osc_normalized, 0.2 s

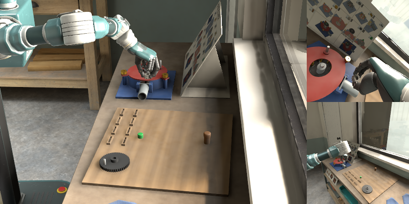R 553 -15 97, 1 0 -100, 100 -9 1, 14, tips 14 31 124, 24 60 126, 6 60 125, -10 43 56, -22 41 51. Base. Camera 620 -1741 906, -2 88 -47, 100 1 -3

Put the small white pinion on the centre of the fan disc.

[-0.012, 0.272, 0.034, 0.012, 0.004, 0.000, 1.00, 0.000, 0.000, 0.000, 0.000, -0.006, -0.003, 0.000, 0.000, 0.000, 0.000, 0.000, 0.000, 0.000, 0.000, 0.000, 0.000, 0.000, 0.000]
